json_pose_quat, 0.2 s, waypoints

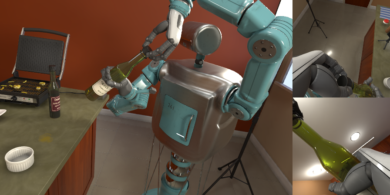R 500 -47 373, 87 46 19, 21 -69 69, 0, tips 19 26 125, 20 43 108, 4 37 103. L 398 29 480, 40 -57 -72, -11 -80 58, 24, tips 16 -26 124, 22 -64 126, 4 -65 125. Camera 807 479 580, -63 -67 -39, -76 64 14
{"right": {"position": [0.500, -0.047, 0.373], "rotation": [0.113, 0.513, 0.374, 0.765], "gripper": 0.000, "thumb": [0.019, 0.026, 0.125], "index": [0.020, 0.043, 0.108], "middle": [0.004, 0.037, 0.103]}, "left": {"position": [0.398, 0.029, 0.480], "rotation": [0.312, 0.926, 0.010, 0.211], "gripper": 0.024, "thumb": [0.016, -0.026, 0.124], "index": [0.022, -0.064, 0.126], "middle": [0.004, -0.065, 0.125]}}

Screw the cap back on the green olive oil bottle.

{"right": {"position": [0.500, -0.046, 0.373], "rotation": [0.113, 0.516, 0.376, 0.761], "thumb": [0.021, 0.050, 0.121], "index": [0.022, 0.029, 0.098], "middle": [0.003, 0.027, 0.087]}, "left": {"position": [0.396, 0.030, 0.482], "rotation": [0.324, 0.924, 0.055, 0.198], "gripper": 0.009, "thumb": [0.019, -0.057, 0.113], "index": [0.020, -0.043, 0.118], "middle": [0.004, -0.054, 0.121]}}
